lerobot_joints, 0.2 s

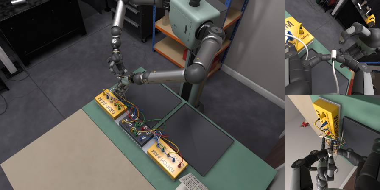R joints 85 48 -110 104 -9 4 -68, 613 -36 144, 39 78 -50, -69 -12 -71, 23, tips 0 -21 129, 23 102 129, 0 19 131, -23 101 130. L joints 100 39 -124 101 -8 9 -146, 609 11 151, 28 -75 -60, -60 -62 50, 8, tips 0 16 129, 23 -99 132, 0 -10 131, -23 -104 128. Torso joints 807. Base. Camera 914 938 1271, -27 -52 -81, -88 47 -1
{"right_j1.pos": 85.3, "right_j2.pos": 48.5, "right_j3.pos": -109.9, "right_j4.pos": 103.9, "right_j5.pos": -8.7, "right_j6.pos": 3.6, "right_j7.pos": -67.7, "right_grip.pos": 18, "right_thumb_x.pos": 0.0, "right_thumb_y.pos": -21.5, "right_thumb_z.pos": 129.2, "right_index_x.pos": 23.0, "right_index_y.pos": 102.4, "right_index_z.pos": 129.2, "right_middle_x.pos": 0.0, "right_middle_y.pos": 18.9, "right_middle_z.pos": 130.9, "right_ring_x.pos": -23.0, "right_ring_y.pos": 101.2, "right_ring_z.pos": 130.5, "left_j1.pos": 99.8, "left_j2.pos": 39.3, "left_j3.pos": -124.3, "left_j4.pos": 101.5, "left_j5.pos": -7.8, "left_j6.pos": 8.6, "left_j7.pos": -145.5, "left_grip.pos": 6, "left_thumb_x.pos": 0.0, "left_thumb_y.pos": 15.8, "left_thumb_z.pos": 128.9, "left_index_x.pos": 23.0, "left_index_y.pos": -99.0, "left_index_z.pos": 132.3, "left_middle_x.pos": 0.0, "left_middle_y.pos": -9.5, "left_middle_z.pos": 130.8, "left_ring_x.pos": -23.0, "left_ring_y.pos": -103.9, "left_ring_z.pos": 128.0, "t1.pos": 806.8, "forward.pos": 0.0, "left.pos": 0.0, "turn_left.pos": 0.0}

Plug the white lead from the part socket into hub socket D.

{"right_j1.pos": 85.3, "right_j2.pos": 48.3, "right_j3.pos": -109.9, "right_j4.pos": 103.5, "right_j5.pos": -8.8, "right_j6.pos": 4.0, "right_j7.pos": -67.7, "right_grip.pos": 18, "right_thumb_x.pos": 0.0, "right_thumb_y.pos": -21.7, "right_thumb_z.pos": 128.7, "right_index_x.pos": 23.0, "right_index_y.pos": 102.7, "right_index_z.pos": 129.3, "right_middle_x.pos": 0.0, "right_middle_y.pos": 18.8, "right_middle_z.pos": 131.0, "right_ring_x.pos": -23.0, "right_ring_y.pos": 103.0, "right_ring_z.pos": 128.7, "left_j1.pos": 102.8, "left_j2.pos": 41.3, "left_j3.pos": -122.0, "left_j4.pos": 101.6, "left_j5.pos": -14.3, "left_j6.pos": 11.1, "left_j7.pos": -133.7, "left_grip.pos": 0, "left_thumb_x.pos": 0.0, "left_thumb_y.pos": -2.7, "left_thumb_z.pos": 116.5, "left_index_x.pos": 23.0, "left_index_y.pos": -103.2, "left_index_z.pos": 128.0, "left_middle_x.pos": 0.0, "left_middle_y.pos": 19.0, "left_middle_z.pos": 107.9, "left_ring_x.pos": -23.0, "left_ring_y.pos": -103.4, "left_ring_z.pos": 128.2, "t1.pos": 806.7, "forward.pos": 0.0, "left.pos": 0.0, "turn_left.pos": 0.0}
